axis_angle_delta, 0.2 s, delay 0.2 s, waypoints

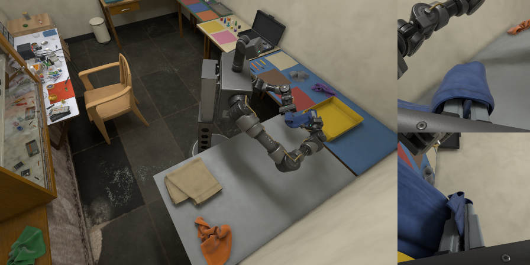R 603 -81 1047, 12 99 0, -16 2 99, 4. L 474 -84 965, -12 -99 0, -78 10 -61, 4. Base. Camera -115 -977 2038, -3 56 -83, 100 7 1

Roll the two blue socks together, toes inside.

right position: -4.1 0.7 4.0; rotation: -0.10 -0.99 0.07 5.0; gripper: 0.4
left position: 0.1 0.0 0.0; rotation: 0.30 0.91 0.30 0.2; gripper: 0.5
base: 0.0 0.0 0.1
